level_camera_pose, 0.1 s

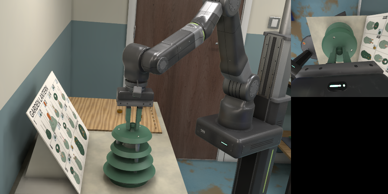R -1 468 1033, 0 100 0, -99 0 -15, 19. Base. Camera 1478, 3 34 94, 100 -9 0
R500617508500600500401500485019 B500500500

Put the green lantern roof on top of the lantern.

R500619508500600500401500485009
